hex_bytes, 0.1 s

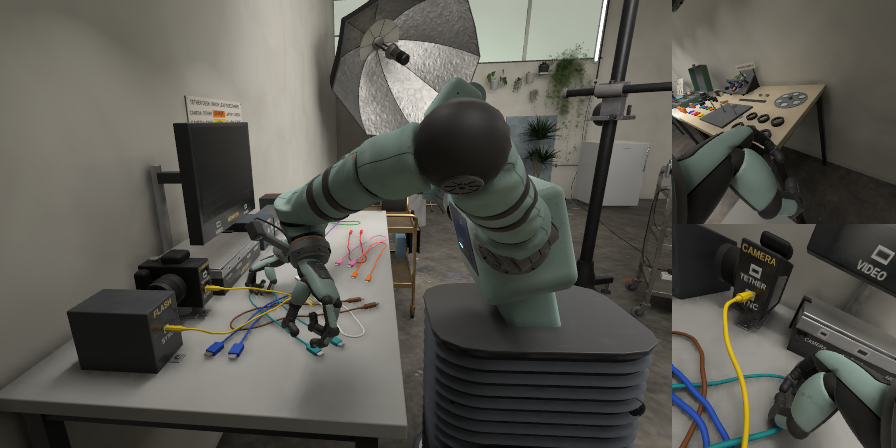R -207 425 839, -10 94 -33, -96 0 28, 0, tips 15 32 90, 15 47 91, 5 36 63. L -52 285 421, -33 87 -37, -75 -1 66, 14, tips 14 -21 91, 14 -58 92, 5 -36 62. Base. Camera 423, -1 27 96, 100 2 0

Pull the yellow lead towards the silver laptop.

78A8207DF800800800FE5800800800800800800800800800800800800800800800D32800800800800800800800800800800800800
